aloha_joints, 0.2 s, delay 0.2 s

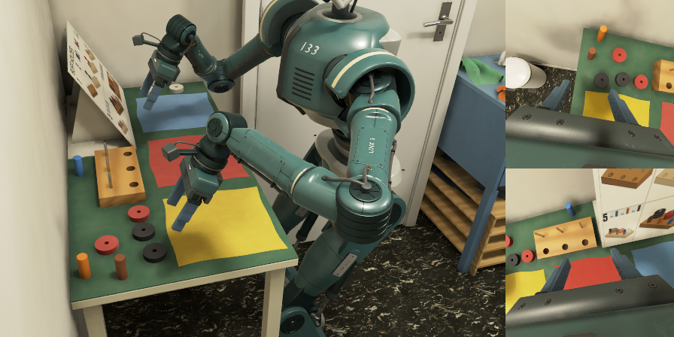R joints 32 35 -17 129 -142 115 38, 449 -241 965, 49 0 -87, 0 -100 0, 75. L joints 71 62 -74 128 -123 80 62, 455 226 934, 49 -3 -87, -6 -100 0, 71. Torso joints 367. Base. Camera 572 1035 1583, -27 -79 -55, -95 30 4
[1.242, 1.083, -1.299, 2.233, -2.154, 1.397, 1.091, 0.65, 0.565, 0.609, -0.305, 2.258, -2.475, 2.008, 0.658, 0.68, 0.367, 0.000, 0.000, 0.000]

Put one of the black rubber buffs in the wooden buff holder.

[1.169, 0.954, -1.353, 2.105, -2.266, 1.307, 1.051, 0.61, 0.565, 0.609, -0.304, 2.258, -2.475, 2.008, 0.658, 0.68, 0.367, 0.000, 0.000, 0.000]
